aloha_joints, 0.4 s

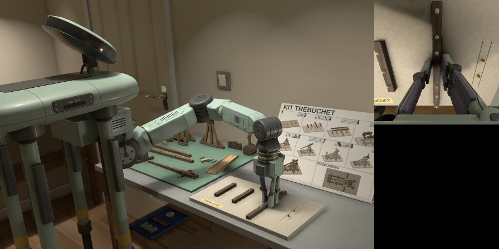R joints 14 107 92 94 73 87 -108, 472 -471 855, -1 0 -100, 0 -100 0, 20. Torso joints 588. Base. Camera -459 -1110 1454, 65 71 -28, 71 -69 -8
[0.248, 1.860, 1.598, 1.648, 1.279, 1.522, -1.884, 0.16, 0.588, 0.000, 0.000, 0.000]

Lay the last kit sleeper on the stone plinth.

[0.245, 1.867, 1.590, 1.646, 1.272, 1.530, -1.877, 0.16, 0.588, 0.000, 0.000, 0.000]
